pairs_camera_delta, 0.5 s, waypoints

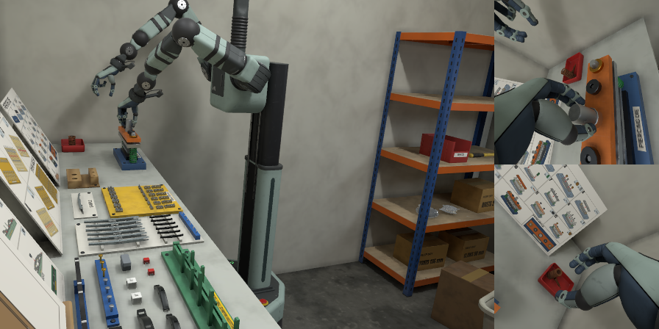R -587 -292 1731, -9 96 25, -90 3 -43, 38, tips 13 14 104, 20 65 106, 5 65 105, -8 34 56. L -467 -161 1663, -7 96 27, 89 18 -41, 30, tips 12 -18 104, 20 -60 105, 6 -60 105, -8 -34 55. Base. Camera 470, 8 -96 -26

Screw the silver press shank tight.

R: position x=+0 y=+0 z=+1 grip=-1 thumb thumb_x=+0 thumb_y=+0 thumb_z=+0 index index_x=+0 index_y=+0 index_z=+0 middle middle_x=+0 middle_y=+0 middle_z=+0 ring ring_x=+0 ring_y=+0 ring_z=+0 | L: position x=-2 y=+0 z=-2 rotation rx=+4.5 ry=-59.0 rz=-16.2 grip=-1 thumb thumb_x=+0 thumb_y=+1 thumb_z=+0 index index_x=+0 index_y=+0 index_z=+0 middle middle_x=+0 middle_y=-1 middle_z=+0 ring ring_x=+0 ring_y=+0 ring_z=+0 | base forward=+0 left=+0 turn_left=+0.0
